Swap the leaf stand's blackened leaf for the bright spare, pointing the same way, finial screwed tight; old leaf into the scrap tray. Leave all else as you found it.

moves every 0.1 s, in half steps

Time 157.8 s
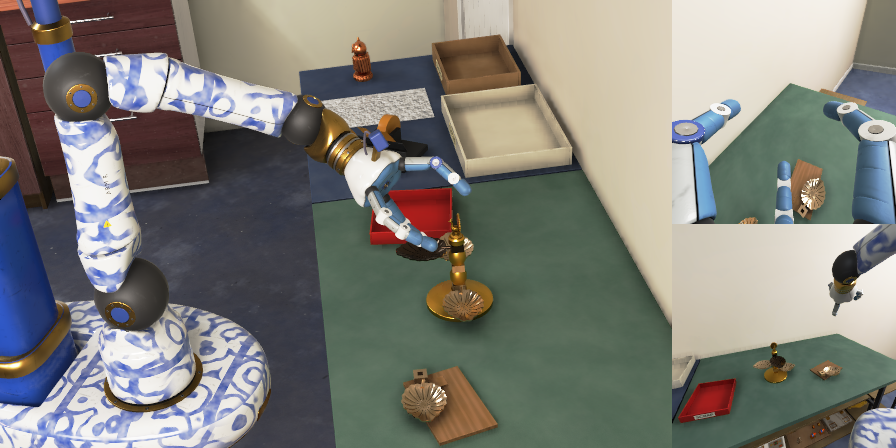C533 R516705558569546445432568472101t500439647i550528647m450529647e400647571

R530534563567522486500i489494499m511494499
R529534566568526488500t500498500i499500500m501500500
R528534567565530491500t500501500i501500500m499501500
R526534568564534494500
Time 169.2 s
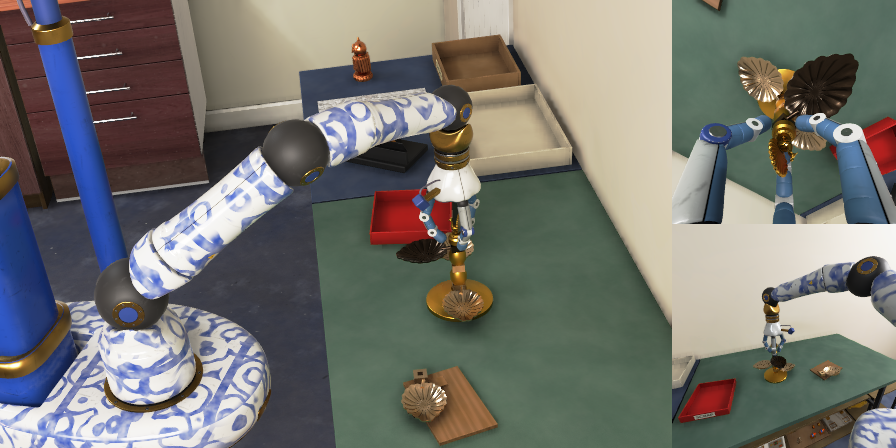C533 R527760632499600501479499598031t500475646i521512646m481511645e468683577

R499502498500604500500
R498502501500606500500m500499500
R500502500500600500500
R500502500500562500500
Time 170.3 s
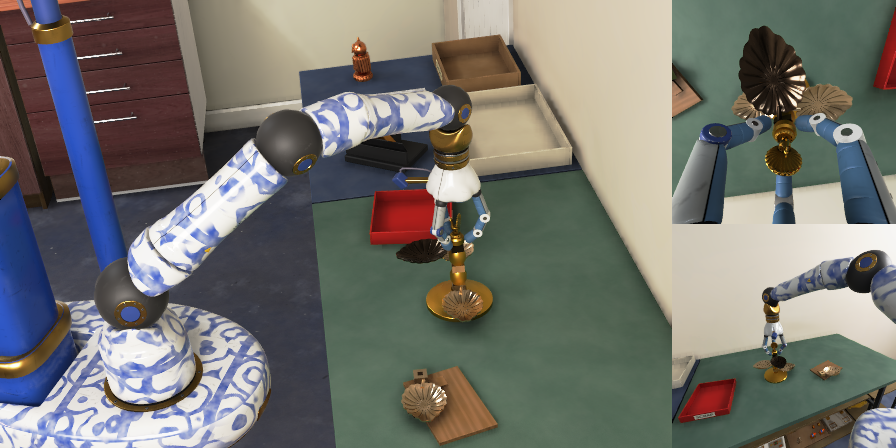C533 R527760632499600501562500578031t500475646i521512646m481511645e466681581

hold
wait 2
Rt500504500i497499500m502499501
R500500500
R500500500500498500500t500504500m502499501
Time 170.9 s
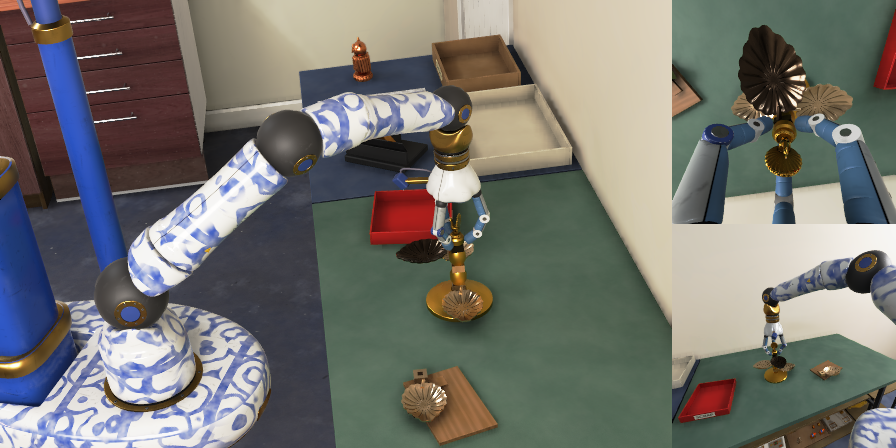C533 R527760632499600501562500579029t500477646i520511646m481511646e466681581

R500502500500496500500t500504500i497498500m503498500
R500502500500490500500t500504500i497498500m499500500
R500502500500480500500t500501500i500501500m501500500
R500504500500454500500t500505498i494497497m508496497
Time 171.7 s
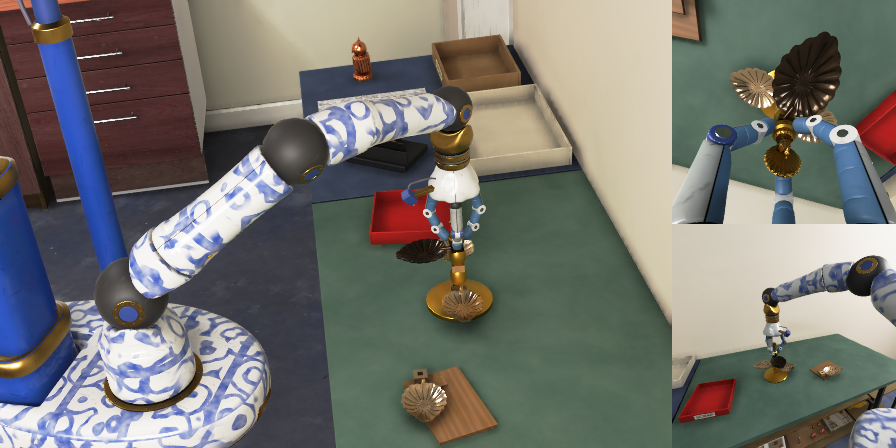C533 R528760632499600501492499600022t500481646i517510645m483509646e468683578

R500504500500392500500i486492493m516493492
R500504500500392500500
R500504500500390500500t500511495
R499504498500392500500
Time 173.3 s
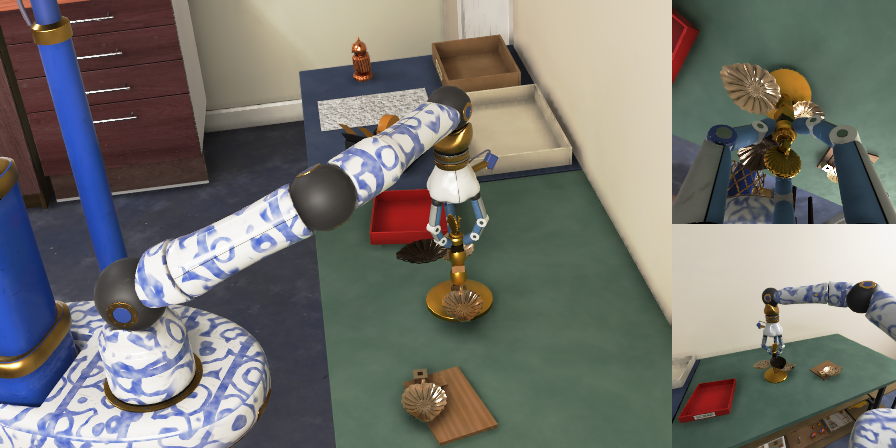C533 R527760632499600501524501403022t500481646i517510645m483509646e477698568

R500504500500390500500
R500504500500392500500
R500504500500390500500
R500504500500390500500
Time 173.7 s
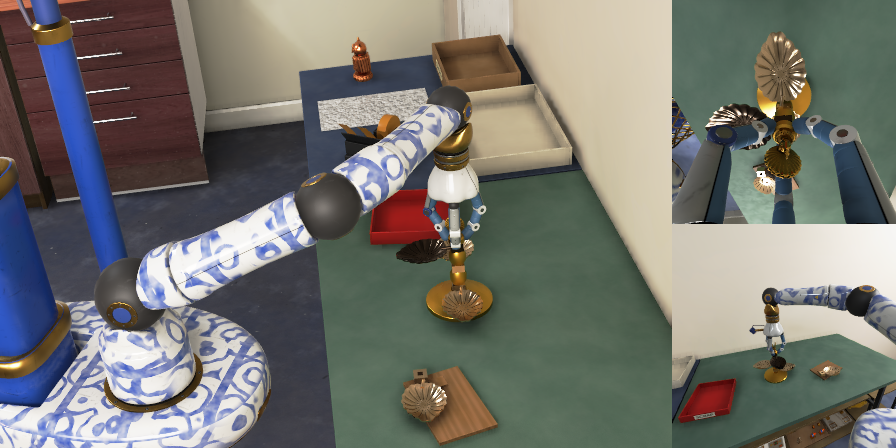C533 R527760632499600501583501444022t500481646i517510645m483509646e478701566

R500504500500392500500
R501504502500392500500
R501504502500390500500
R500504500500390500500
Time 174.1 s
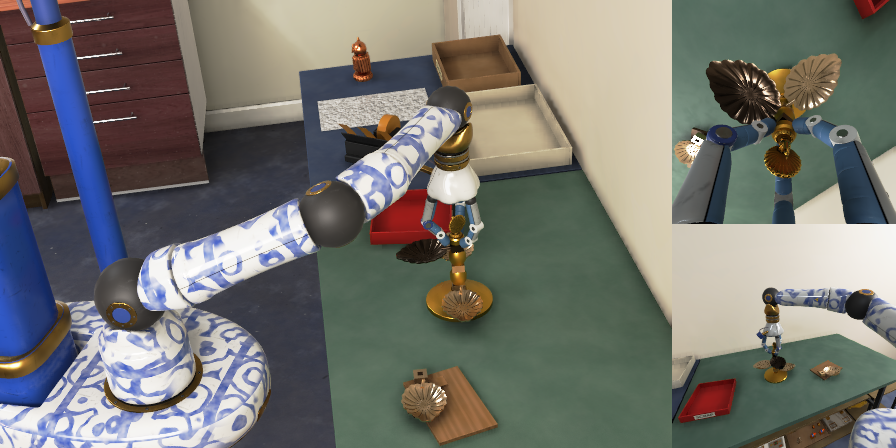C533 R527760632499600501594500533022t500481646i517510645m483509646e479704566

R500504500498400501500e504516500
R501504502498438501500
R499504503500476500500
hold
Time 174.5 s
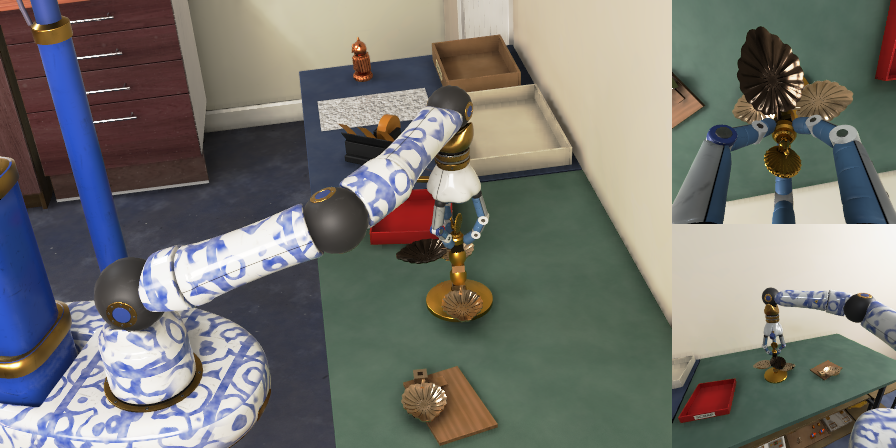C533 R527760632499600500568500573022t500481646i517509645m484509646e480706566

hold
R498504501500502500500t500508497i489494495m512495495
R498502501500504500500t500503499i496498499m504498499
R500502500500512500500t500499500i501500500m499500500
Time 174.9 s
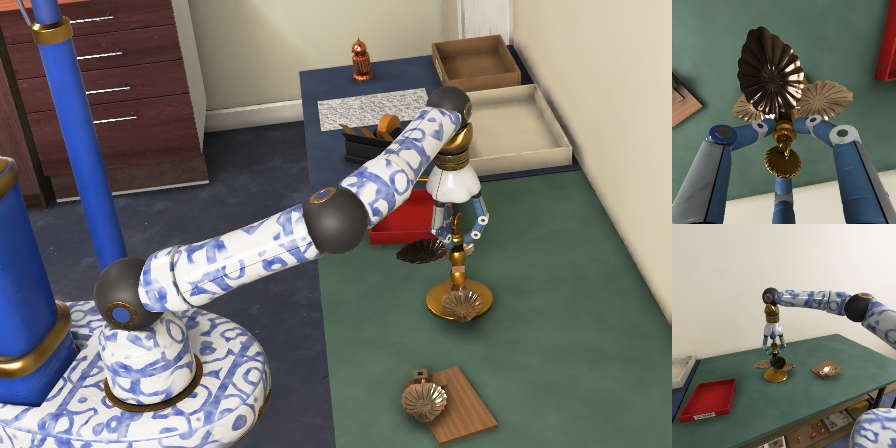C533 R527760632500600501568500574022t500481646i517510645m483509646e480706565

R500504500500524500500t500499500i501501500m499500500
R498504501500548500500t500498500i501501500m499501500
R498502501500574500500t500498500i502502500m498501500
R500500500500592500500t500497500i502502500m497501500
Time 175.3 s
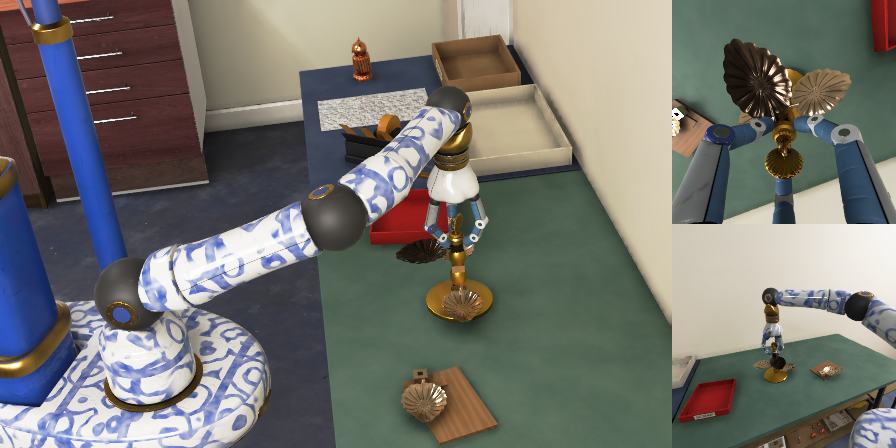C533 R527760632500600500589500545027t500478646i519511646m481511646e480704566

R500498500500604500500
R500498500500606500500
R500500500502606499500t500498500m498501500
R500502500502608499500i501501500m499502500
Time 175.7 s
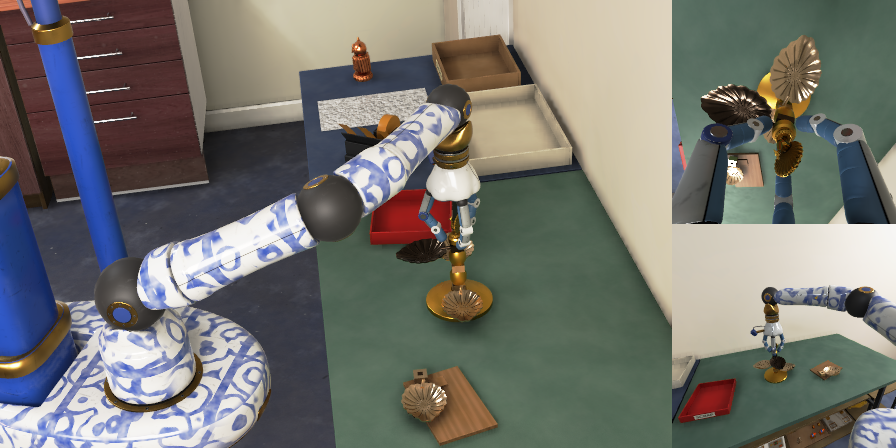C533 R527760632500600500595500468032t500476646i521512646m479511646e478701567

R499502498501610502500m499502500
R499502498501608502500t500499500m499501500e495488503
R500502500500608500500i501501500
R500502500500608500500i501500500
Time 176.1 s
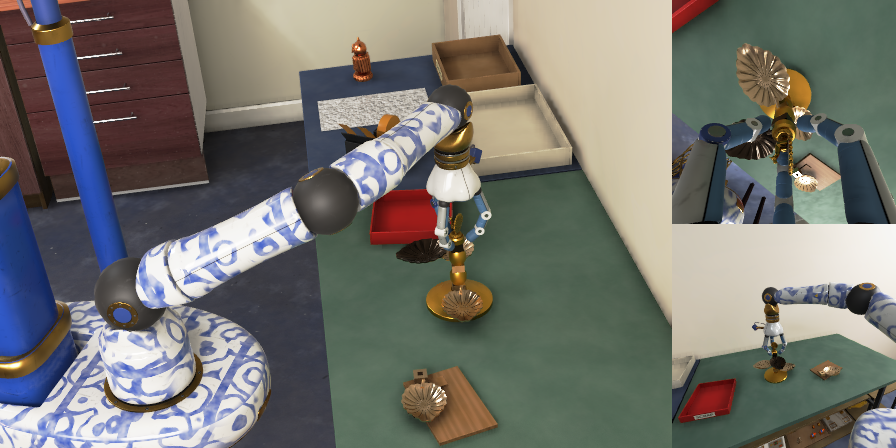C533 R527760632499600501550501413035t500474646i522513646m478513646e477698568

R500500500500608500500i501500500
R500502500499608498500i500500501
R500502500499608498500
R498502501502608499500
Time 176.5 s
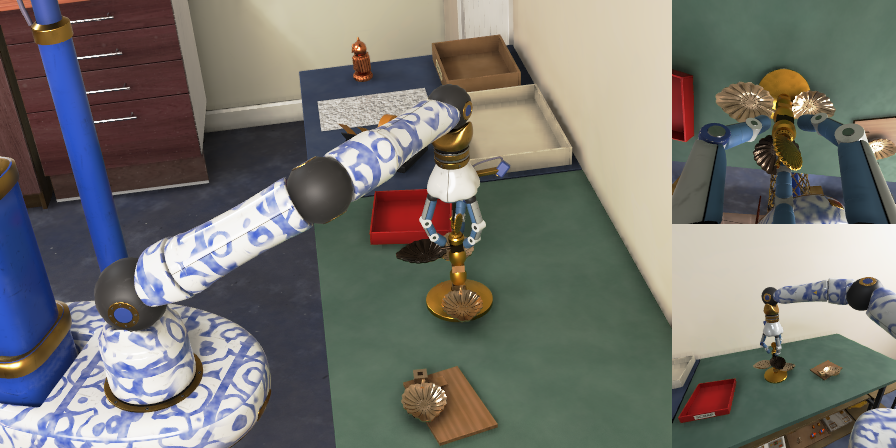C533 R528760632500600500461500408036t500474646i523513647m477513646e475694569

R499502498502608499500
R499502498500608500500
R500502500500608500500
R500502500500610500500
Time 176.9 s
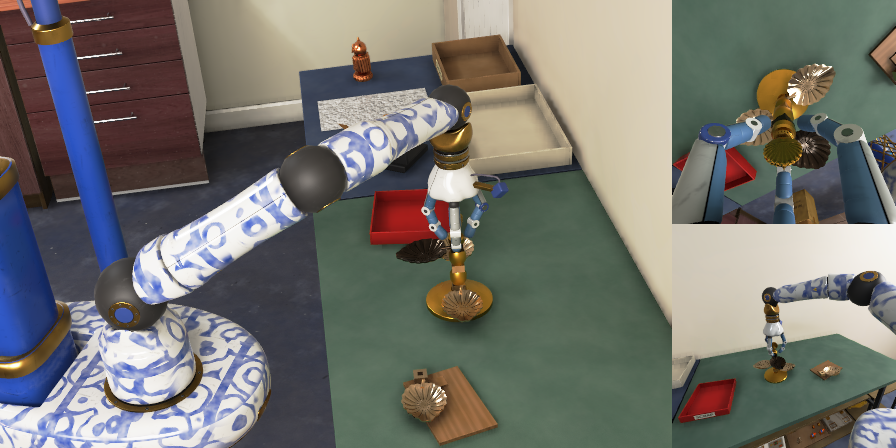C533 R527760632500600501406500466036t500474646i522513647m477513646e473690571

R499500498500608500500
R500500500500608500500
R500502500500608500500
R500502500500608500500
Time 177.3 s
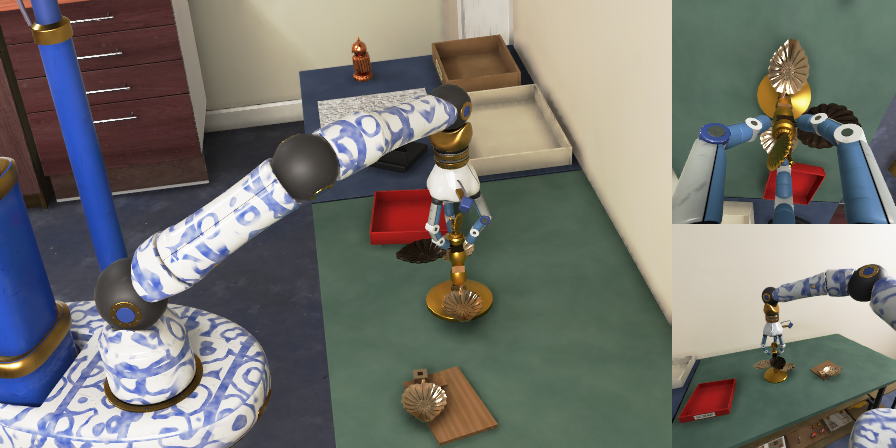C533 R527760632500600500411500546036t500474646i522513647m477513646e471687574

R500502500500608500500
R498502501500606500500
R499502498500608500500
R500502500502610499500
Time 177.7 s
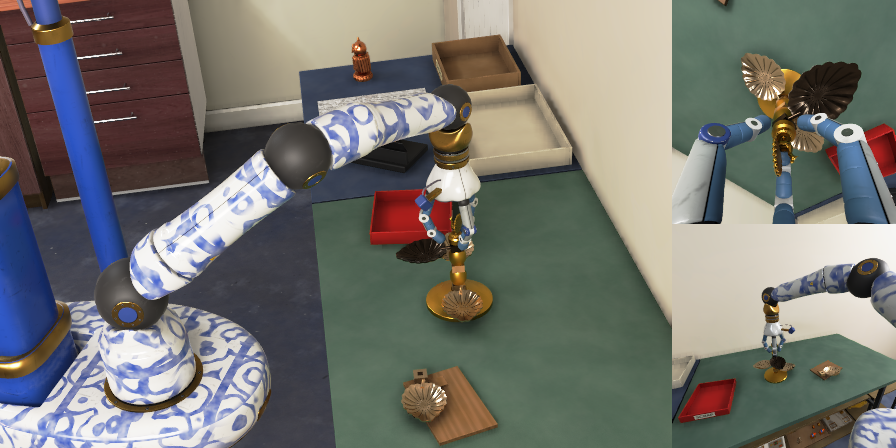C533 R527760632500600500473500596036t500474646i522513647m477513646e469684577

R500502500502608499500
R500502500500608500500
R499502498501600502500
R500502500500562500500
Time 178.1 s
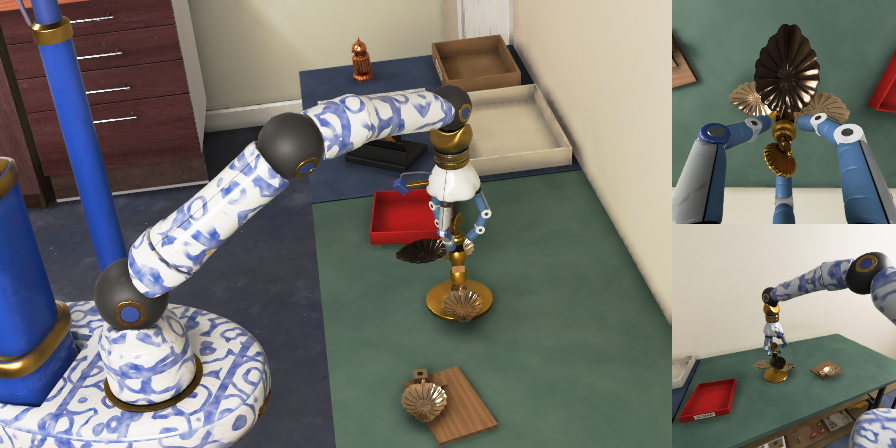C533 R528760632499600501551500586036t500474646i522513647m477513646e466681580

hold
R498502501500502500500
hold
Rt500502501i497498500m502499501
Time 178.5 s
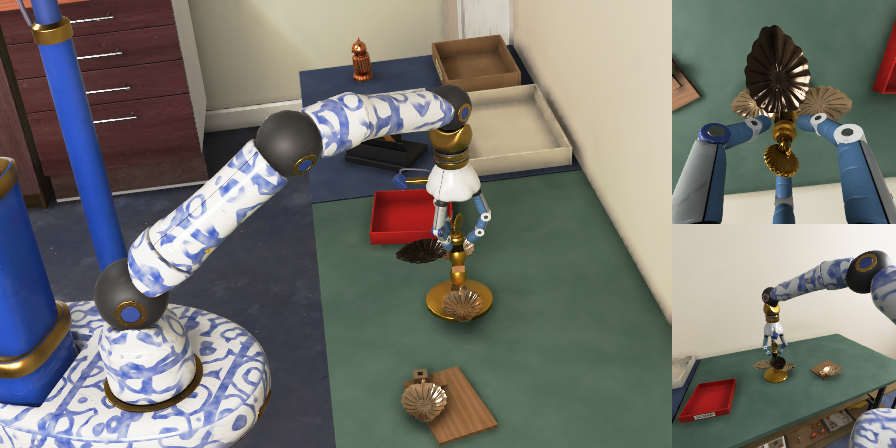C533 R527760632500600500558500581036t500474646i522513647m477513646e466681581

Rt500504501i495497500m504498501
Rt500504500m504498500
R500502500500498500500t500506500i495497500m506497500
R500500500500496500500t500503499i497498499m503498499
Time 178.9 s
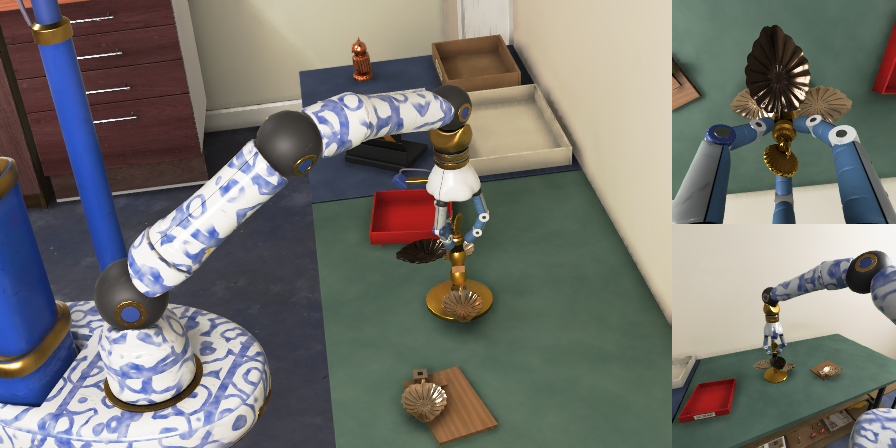C533 R527760632500600500558500582026t500479647i518510647m482511647e466681581

R500500500500490500500t500506497i493496496m508495496
R500502500500480500500t500509495i488493493m513493493
R500502500500454500500t500511495i486492492m514492492
R499502498500428500500m514493493
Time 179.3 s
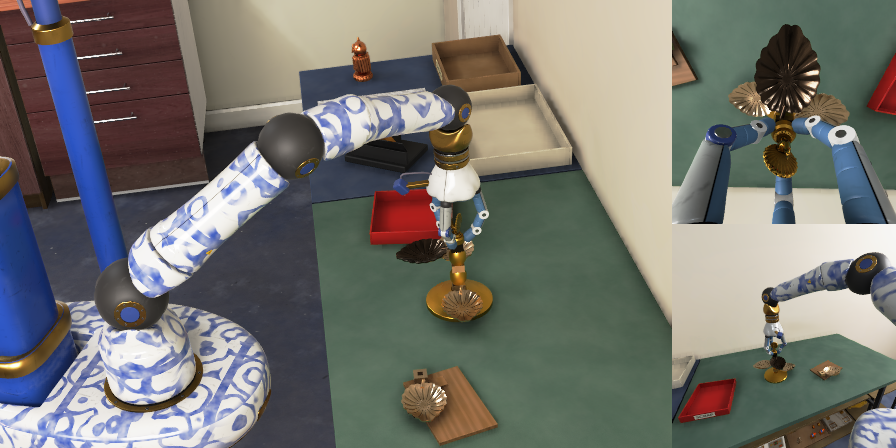C533 R527760632499600500535500594023t500480646i516509646m483509646e467682580

R499502498500408500500t500511495m515492492
R500502500500398500500t500512495i486491492
R500502500500394500500
R500504500500390500500t500511495
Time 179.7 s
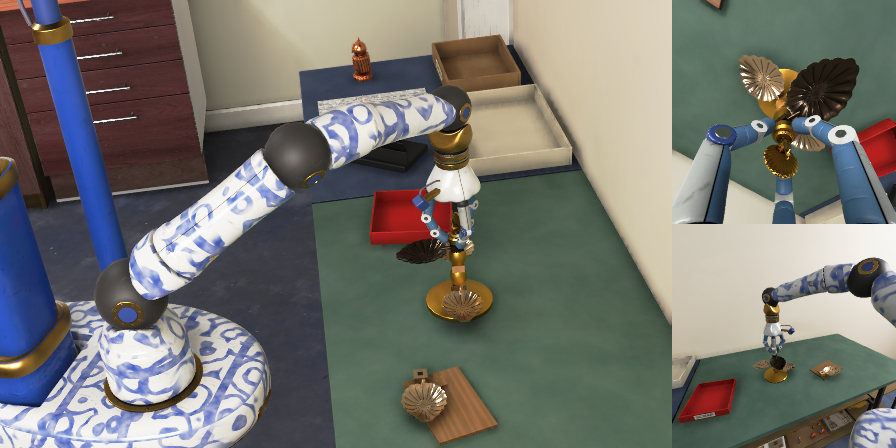C533 R527760632500600500459499591022t500481646i516509646m483510646e469684577

R500504500500392500500
R500504500500392500500
R500504500500390500500e515520481
R500504500500392500500
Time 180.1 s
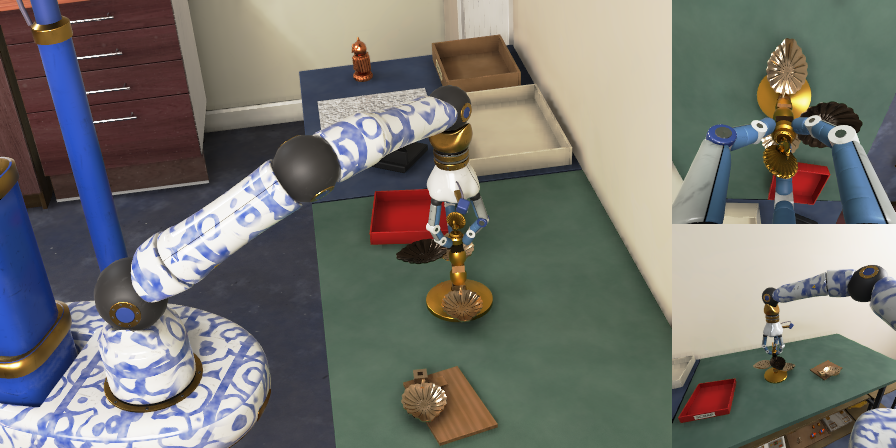C533 R527760632500600501405499532022t500481646i516509646m483510646e472688573

R500504500500392500500
R500504500500392500500
R500504500500392500500
R500504500500392500500
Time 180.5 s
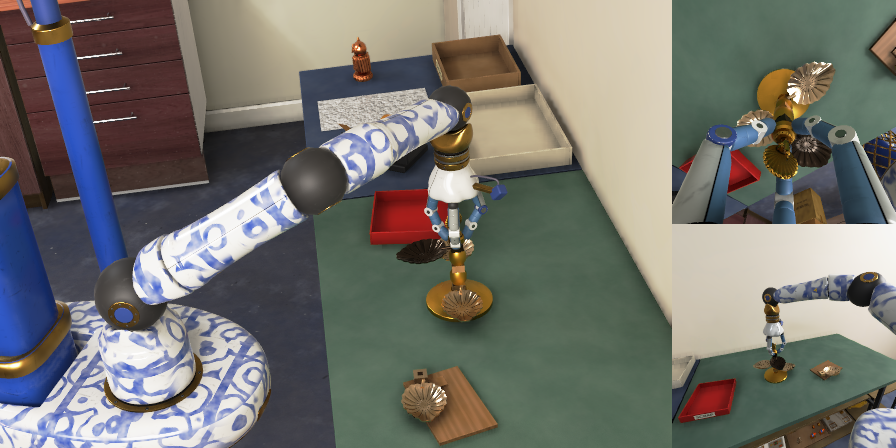C533 R527760632499600501412500452022t500481646i516509646m483510646e474692570

R500504500500392500500
R500502500500392500500
R498504501499390498500
R498504501499392498500
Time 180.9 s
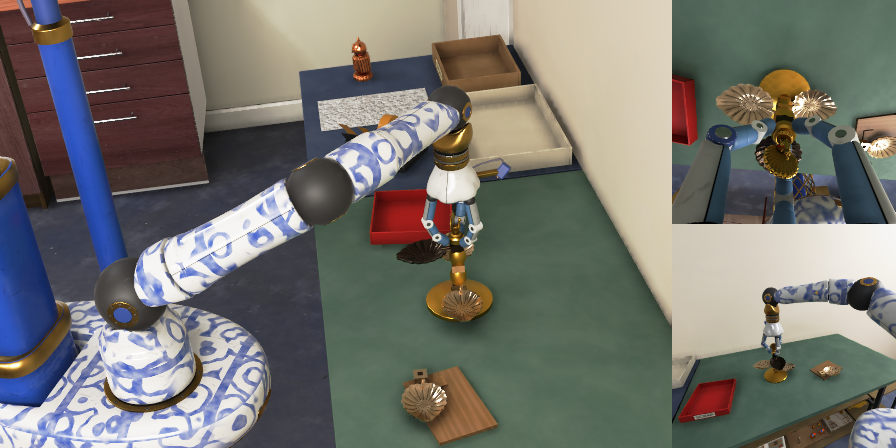C533 R527760632500600501476501403022t500481646i516509646m484510646e476695568

R500504500498392501500
R500504500498390501500
R498502501500392500500
R500502500500392500500
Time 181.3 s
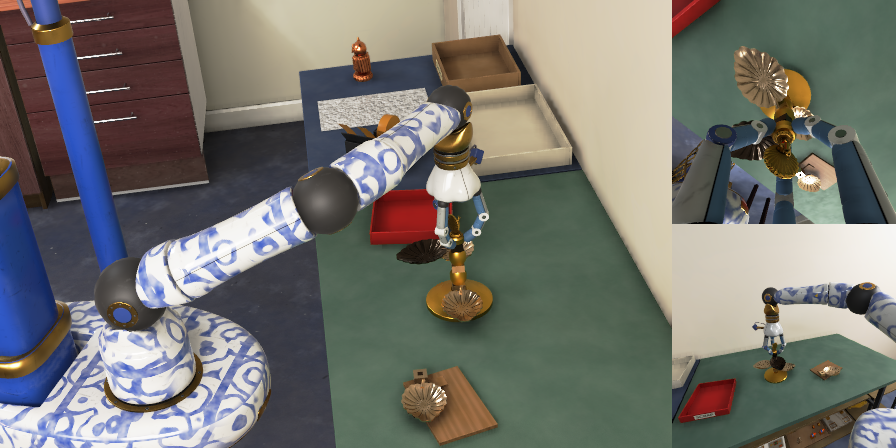C533 R527760632499600501554501416022t500481646i516509646m484510646e477698567

R500504500500392500500
R500504500500390500500
R500502500500392500500
R499502498500392500500i486493493m514490492
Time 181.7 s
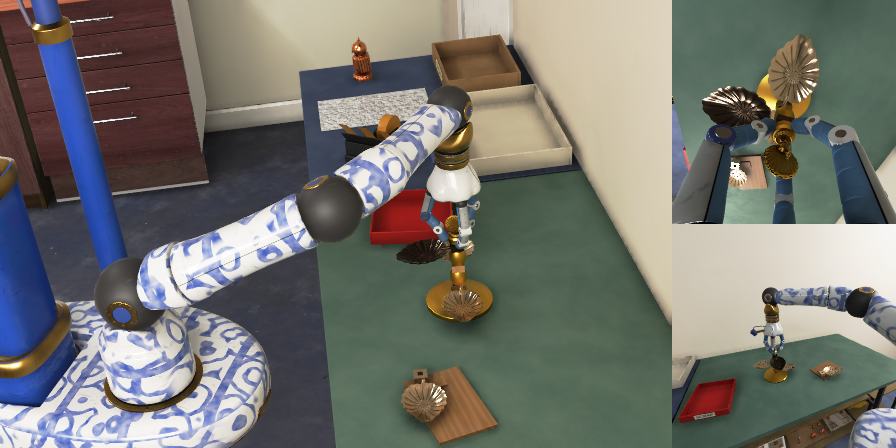C533 R527760632499600501599501483022t500481646i516509646m483510646e479702566

R500502500500392500500e507518496
R500502500500390500500
R500504500500392500500
R500502500499400498500
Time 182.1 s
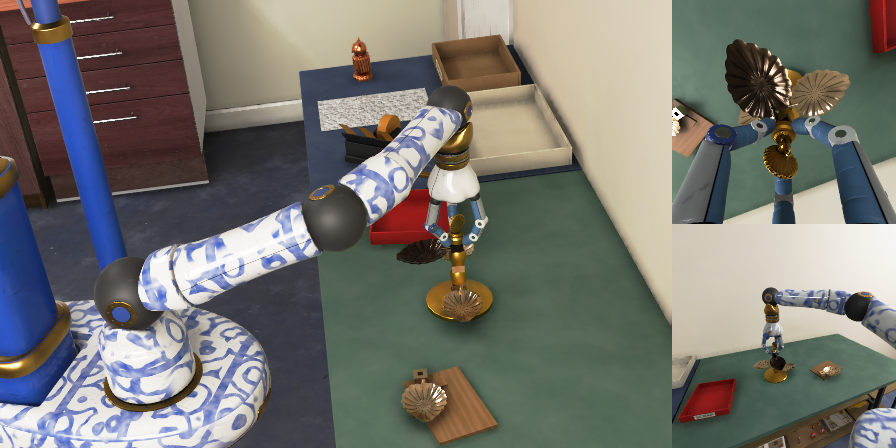C533 R527760632499600501585500553022t500481646i516509646m483509646e480705566

R500502500499438498500
R499504498500478500500
hold
R500502500
Rt500509496i490494495m511493494
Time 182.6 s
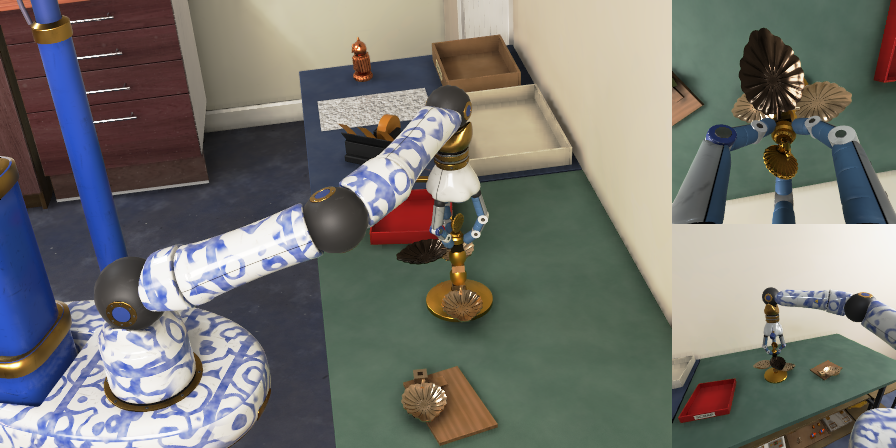C533 R527760632499600501567500574022t500481646i516509646m483509646e480706565

Rt500503499i496498499m504498499
R500502500500504500500t500499500i500501500m499500500
R500502500500512500500t500499500i501501500m499500500
R499504498500522500500t500498500i502501500m499501500
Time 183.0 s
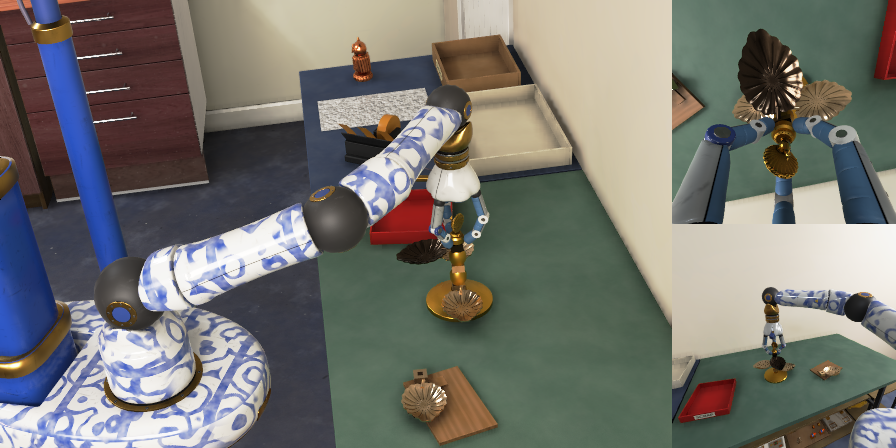C533 R527760632499600501570500571025t500479646i517510646m482510646e480705566

R499502498500546500500t500498500m498501500
R502500499500572500500t500497500i503502500m497501500
R500500500500592500500t500498500
R500500500500602500500
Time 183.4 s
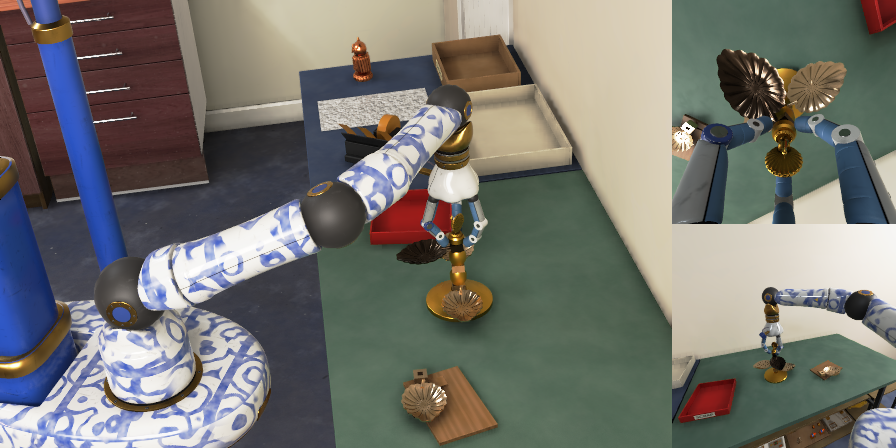C533 R527760632499600500593500538030t500477646i520511646m480512646e479703566

R500498500500606500500t500499500i502501500m499501500
R500500500502608499500t500499500m499501500e496490500
R500500500502608499500t500498500
R499502498500608500500
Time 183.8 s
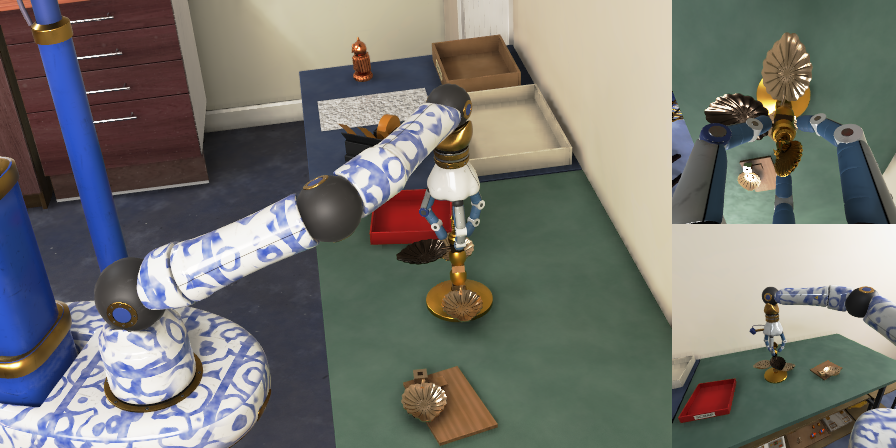C533 R527759632499600501586501450034t500475646i522513646m478513646e478701566

R500502500500608500500
R500502500500608500500i501500500
R499502498502608499500
R500502500502608499500
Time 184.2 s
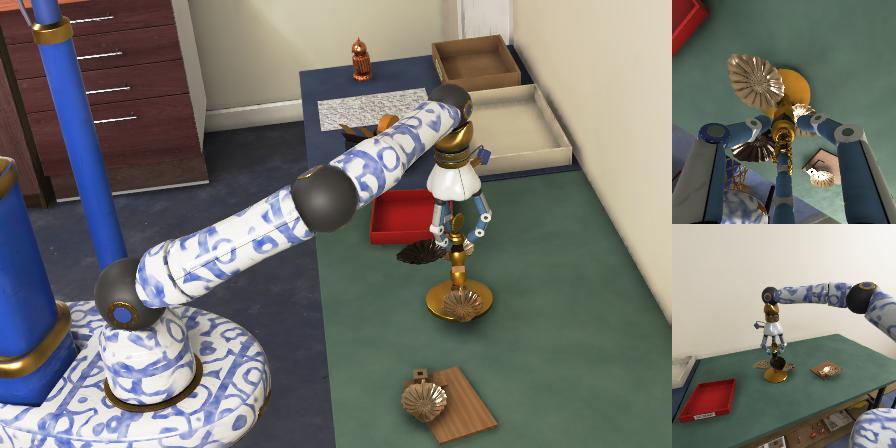C533 R527759632499600500523500403035t500474646i522513646m478513646e477697568

R500500500500610500500
R500502500500610500500
R498502501500608500500
R499502498500608500500
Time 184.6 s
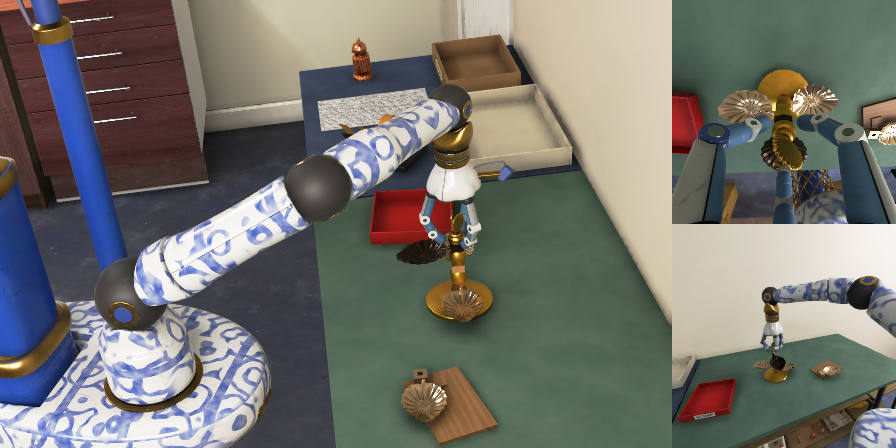C533 R527759632499600500443500418036t500474646i523513646m478513646e475694569

R499500498500606500500
R500502500500608500500
R500502500500608500500
R500502500500608500500
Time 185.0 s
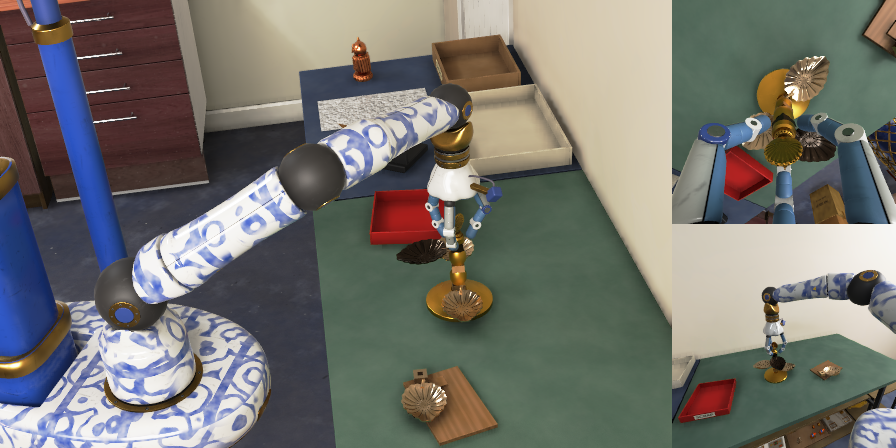C533 R528759632499600500401499486036t500474646i523513646m478513646e473690572

R498500501500608500500
R498502501500608500500
R500502500500608500500
R499502498500608500500
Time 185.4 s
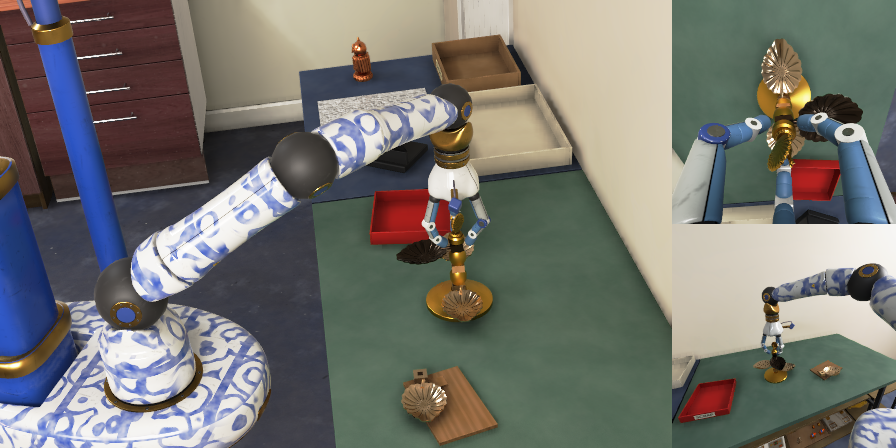C533 R527759632499600500422499563036t500474646i523513646m478513646e471687574

R500502500500608500500
R500502500500608500500
R500502500500608500500
R499502498500608500500
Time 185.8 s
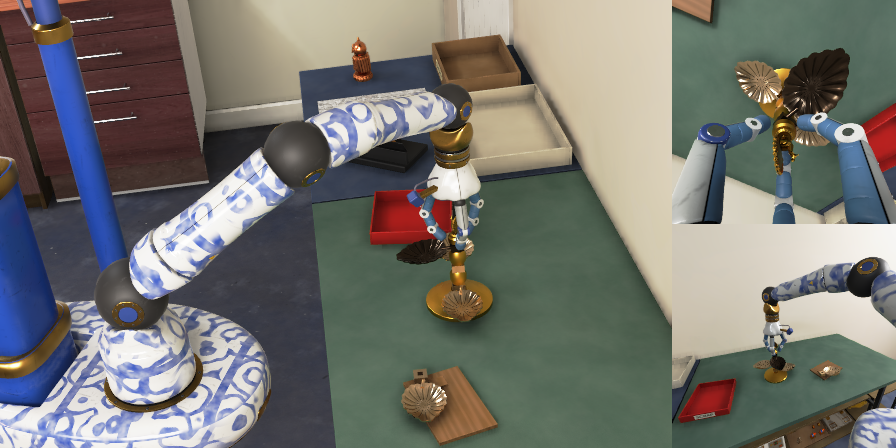C533 R528759632499600500493500600036t500474646i523513646m478513646e468683578

R499502498500608500500
R500500500500600500500
R498502501500562500500
R500502500
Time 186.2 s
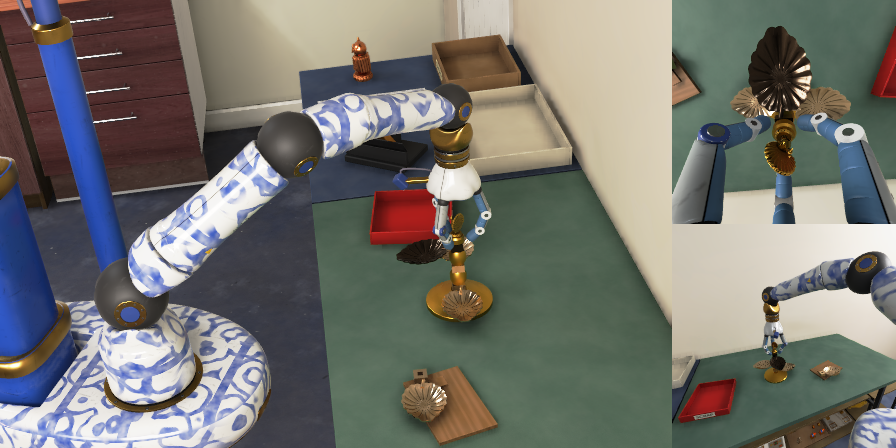C533 R527759632499600500557500582036t500474646i523513646m478513646e466681581

R500502500500502500500
hold
Rt500501500i498499500m502499500
Rt500504500i496498500m504498500
hold
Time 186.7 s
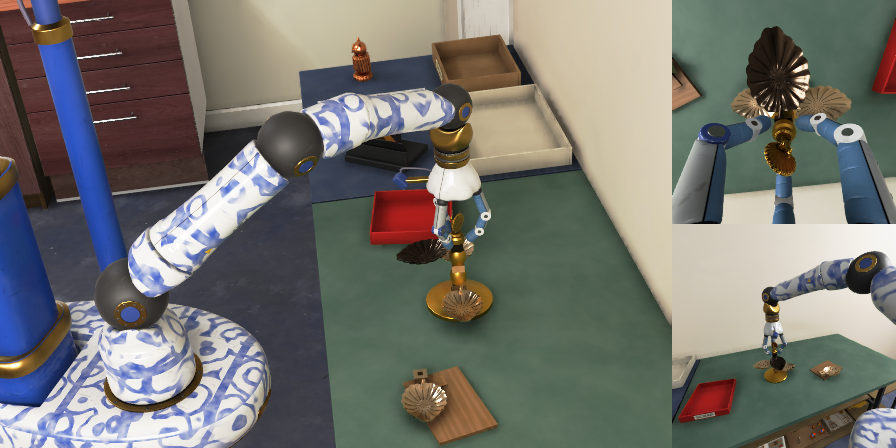C533 R528759632499600500558500581033t500475646i521512646m479512646e466681581

R500502500500498500500t500504500i496498500m504498500
R500502500500496500500t500504500i496498500m504498500
R500502500500490500500i496498500
R500502500500480500500t500501500i498499499m502499499
